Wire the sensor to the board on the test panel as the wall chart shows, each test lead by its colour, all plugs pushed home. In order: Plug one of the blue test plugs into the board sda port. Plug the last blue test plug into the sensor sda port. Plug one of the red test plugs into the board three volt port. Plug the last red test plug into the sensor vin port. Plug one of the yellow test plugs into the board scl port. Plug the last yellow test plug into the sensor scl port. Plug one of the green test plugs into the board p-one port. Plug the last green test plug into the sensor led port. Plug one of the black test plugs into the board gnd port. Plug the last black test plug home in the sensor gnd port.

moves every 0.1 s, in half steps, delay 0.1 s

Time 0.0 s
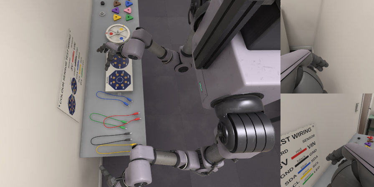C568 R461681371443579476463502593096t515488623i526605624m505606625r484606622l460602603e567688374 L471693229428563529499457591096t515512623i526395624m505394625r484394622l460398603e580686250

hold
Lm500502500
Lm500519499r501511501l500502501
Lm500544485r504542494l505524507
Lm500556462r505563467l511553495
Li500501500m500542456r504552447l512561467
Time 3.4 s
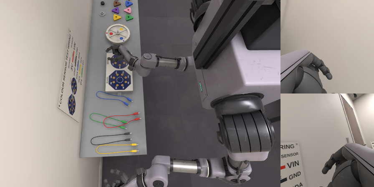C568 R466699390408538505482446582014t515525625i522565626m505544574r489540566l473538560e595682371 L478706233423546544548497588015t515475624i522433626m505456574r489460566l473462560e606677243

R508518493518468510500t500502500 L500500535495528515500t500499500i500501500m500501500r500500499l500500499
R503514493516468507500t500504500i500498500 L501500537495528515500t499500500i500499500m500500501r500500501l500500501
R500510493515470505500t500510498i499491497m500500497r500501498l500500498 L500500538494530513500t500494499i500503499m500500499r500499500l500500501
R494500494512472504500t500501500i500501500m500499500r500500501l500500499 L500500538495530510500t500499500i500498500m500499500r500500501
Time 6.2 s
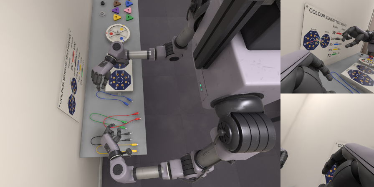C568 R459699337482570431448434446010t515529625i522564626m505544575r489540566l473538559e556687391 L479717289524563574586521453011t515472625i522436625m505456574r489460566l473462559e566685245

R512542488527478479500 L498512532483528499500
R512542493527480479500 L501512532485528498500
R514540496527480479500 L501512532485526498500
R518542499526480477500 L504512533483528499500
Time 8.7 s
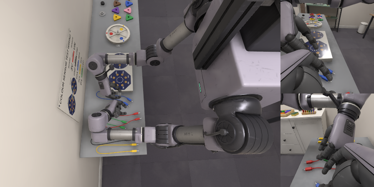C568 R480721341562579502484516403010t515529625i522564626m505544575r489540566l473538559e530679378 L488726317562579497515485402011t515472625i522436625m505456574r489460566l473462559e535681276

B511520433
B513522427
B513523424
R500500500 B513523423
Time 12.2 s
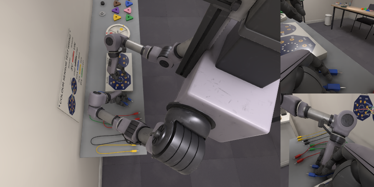C568 R485721365556579474441516421010t515529625i522564626m505544575r489540566l473538559e545679376 L488750336554579470469485406010t515472625i522437625m505456574r489460566l473462559e506683278

R500506500 Lt500494500i500503501
R500508500 Lt500494500i500504501
R500508500 Lt500494500i499506500
R500508500 Lt500495500i499507500
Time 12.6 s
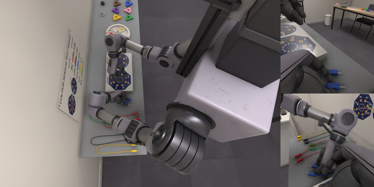C568 R485722365556579474441516421010t515529625i522564626m505544575r489540566l473538559e545679376 L488750336554579470469485406004t515466625i522439626m505456574r489460566l473462559e506683279

R499508498 Lt500495500i499508499
R499508498 L501504495t500498499i500504498
R499506498 L501502495t500492497i499510496m500500499r500500499l500500499
L502498496t501487495i499515494m500500497r500500497l500500497
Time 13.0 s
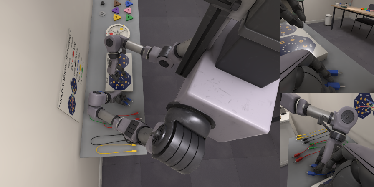C568 R485724365556579474441516421010t515529625i522564626m505544575r489540566l473538559e545679376 L488750336554579470469485406000t515464625i521441626m505456574r489460566l473462559e506683279

R502502499 L501490497t502484494i499518493
R502502499 L500480488t502489496i499512495m500500497r500500497
R501506495 L496472474t503493498i499508497m500500497r500500497l500500498
R501516483 L495472449m500500497l500500498
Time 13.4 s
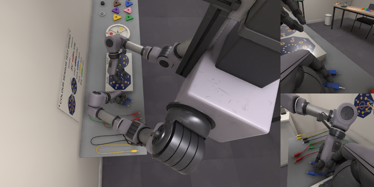C568 R485724365556579474441516421010t515529625i522564626m505544575r489540566l473538559e545679376 L488747334553579470469485406000t513463624i521443626m505456571r489460563l473462557e508683277

R502528468 L491474435t503491498i499509497m500500497r500500497l500500498
R502542454 L494482443t503489497i499511496m500500497r500500497l500500498
R505550446 L495488465t503487496i499513495m500500497l500499498
R506554445 L499494487t504486495i499514494m500500497r500499497l500499498
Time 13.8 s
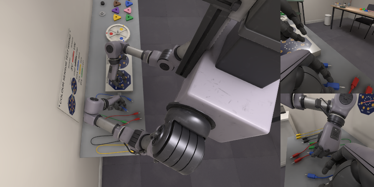C568 R485731358556579474441516421010t515529625i522564626m505544575r489540566l473538559e546680372 L487743324553579470469485406000t514463624i521442626m505456567r489460559l473462554e511686269

R506550447 Lt503491497i499510496m500500497l500499498
R503538458 Lt503493498i499508497m500499498r500499499
R502524473 Lr500498500l500499499
R500510488
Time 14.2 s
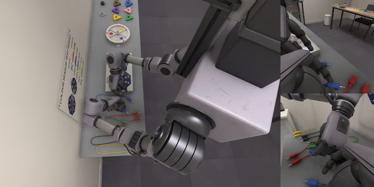C568 R487740348556578474441516421010t515529625i522564626m505544575r489540566l473538559e546681365 L487742322553579470469485406000t514464624i521442626m505456564r488459557l473461552e511686267

Lm500500501l500499500
hold
hold
R510510497
R522520489
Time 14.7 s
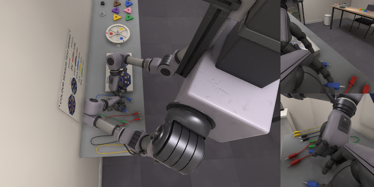C568 R487741347556579474441516421010t515529625i522564626m505544575r489540566l473538559e546681364 L487742323553579470469485406000t515464624i521442626m505455564r488457557l472460552e511686267

R530530484498500501500
R531534481
R522530489
R510526494
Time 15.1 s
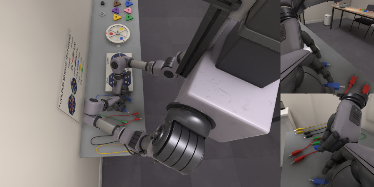C568 R492747344556579473441515421010t515529625i522564626m505544575r489540566l473538559e551683362 L487742323554579470469485406000t515464624i521442626m505455564r488457557l472460552e511686267

R503518498
R500512500
R501508502
hold
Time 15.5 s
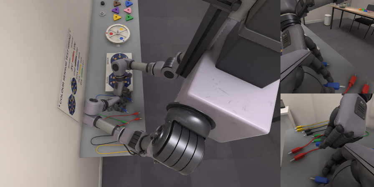C568 R493750343555579473441514420010t515529625i522564626m505544575r489540566l473538559e551683362 L487742322553579470469485406000t515464624i521442626m505455564r488457557l472460552e511686267

Rl500500501
hold
Rt500504500i500498500
Rt500507500i500495500 L498496501
L498494501
Rt500506500i500495500 L498492501
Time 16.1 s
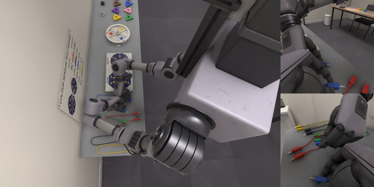C568 R493750343555579474441515421005t515533625i522562626m505544575r489540566l473538559e551683362 L486742322553579469469485406000t515464624i521442626m505455564r488457557l472460552e511686267

Rt500506500i500495500 L501492502
Rt500504500 L501492502
Rt500507497i499494497m500500499r500500499 L501492502
Rt501513495i499489495m500500497r500500497l500500497 L501492502
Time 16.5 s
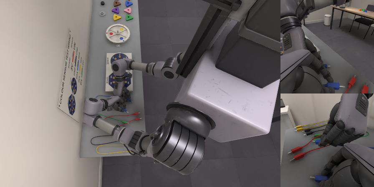C568 R493750343555579474441515421001t515536626i521559626m505544575r489540566l473538559e551683362 L486740322553579470469485406000t515464624i521442626m505455564r488457557l472460552e511686267

R502502503t502517493i499485493 L501490502
R502498503m500500497r500500497 L501484502
R500490504t502516494m500500497r500500497l500500498 L500472500
R500476504i499485494m500500497l500500498 L498456501504502507500
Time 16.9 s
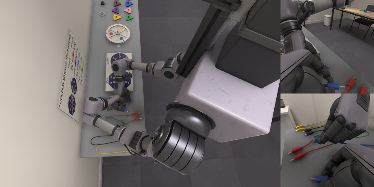C568 R493750343555579474441515420000t514538624i521558625m505544571r489540563l473538557e551683362 L487737322553579470469485406000t515464624i521442626m505455564r488457557l472460552e511686267

R499462503500502500500t504512496i499487495m500500497r500500497l500500498 L497442502510502513500
R503444501500500504500t504507498i499492497m500500497r500501497l500500498 L496448505517502520500t503491497
R505430504502498511500m500500497l500501498 L498462504520502525500t503489497i499510497m500500499
R510420508504496521500t504508498i499491497m500500497r500501498l500501498 L496478505522504529500t503488496i499512496r500500499
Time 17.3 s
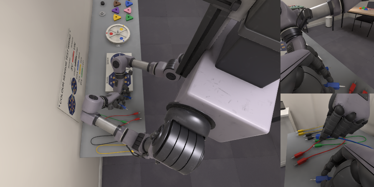C568 R493741344553581474441514421000t513538624i521558625m505544567r488541559l473538554e554684360 L485727323544587476469490405000t515464624i521442626m505455564r488457557l472460552e515687265

R513422511506494529500t504510497i499489496m500500497r500501498l500501498 L496492505522504529500t503490497i499510497l500500499
R517438513506494534500t504512496i499487495l500501498 L496498505523504530500t502493498i499508497
R517462513507494535500t504514495i499486494m500501498r500501498 L498500504524502532500l500499500
R518484515508492537500t504516495i499485494r500501499l500501499 L496500505524502532500m500500501r500500501l500500501
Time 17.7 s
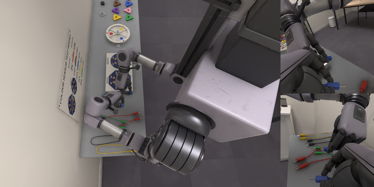C568 R495727346535591479441505419000t514537624i521558625m505544564r488542557l472540552e563687356 L484726325523597491468498405000t515463624i521442626m505455563r488457556l472460551e522688261

R517494513507492535500t503513496i499487495 L495500503523502530500t502491497i499509497
R516500514506492536500t503508497i499492497 L495500503523504530500t502492497i499508497
R517500513507494538500t503506498i499493498 L497502502523504530500i499509497
R517500513507494538500m500500501r500500501 L498502504523502530500t502492498i499508497
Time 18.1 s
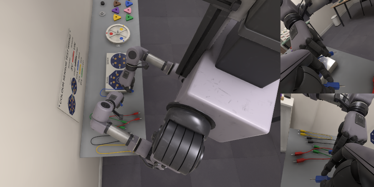C568 R498726349511598486446494416000t514537624i521558625m505545563r488543556l472540551e575688355 L482726326502600507466507406000t515464624i521442626m505455564r488457557l472460552e530688255

R517500513508494537500 L496502505523502530500t502491498i499510497
R516502514508494537500 L496502505524504532500t503489497i499511496m500500499r500500499l500500499
R517502513508494537500 L496502505524504532500t502490497i499510497
R518502515508494537500l500499501 L496502505524502532500t502491497i499509497
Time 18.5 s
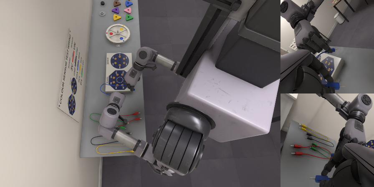C568 R500726352485599492452486413000t515537624i521559626m505545564r488543557l472540551e588687355 L480726328481595524461515409000t515464624i521442626m505455564r488457557l472460551e538687249

R518502515508494537500t502509498i499491497 L496504505523502530500
R517502516507492538500t502507498i499492497 L496504505523502530500t503490497i499511496
R516504514507492538500 L494504506524502532500t503488496i499512495
R517506513508494540500t502508498 L494504506524504532500t503490497i499511496
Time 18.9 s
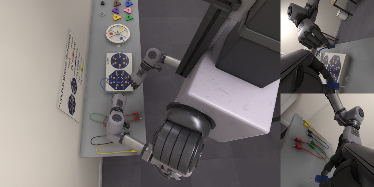C568 R503726355460592495462479410000t515537624i521558626m505545564r488543557l472539552e601685357 L478726330462584539456521413000t515463624i521442626m505455563r488457556l472460551e546685245

R517504513508494537500t502510497i499491497m500500499l500501499 L496504505523504530500t503488496i499512495
R516504514508494537500t502512496i499489496r500500499 L494504501519502528500t502490497i499510496m500499499
R514504515509494539500t502510497i499491497 L495504503517500525500t502492497i499509497
R516504514508494537500t503511497i499489496 L497502502512500516500t502492498i499508498
